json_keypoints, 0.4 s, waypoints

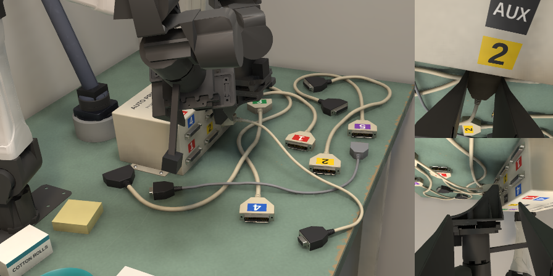R 325 -120 949, -12 74 -66, -94 -29 -16, 75. L 279 25 877, 5 0 -100, 0 100 0, 31. Camera 688 -764 1336, -43 76 -50, 89 46 -6
{"right": {"points": [339.6, -209.0, 1028.1, 369.9, -106.0, 956.5, 280.3, -133.8, 941.7]}, "left": {"points": [272.9, 25.0, 996.5, 278.6, 50.5, 876.6, 278.7, -0.9, 876.7]}}

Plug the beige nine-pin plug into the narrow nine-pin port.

{"right": {"points": [339.9, -208.8, 1028.1, 370.1, -105.9, 956.3, 280.5, -133.6, 941.6]}, "left": {"points": [271.1, 26.9, 999.2, 277.1, 46.9, 879.3, 277.3, 5.5, 879.5]}}
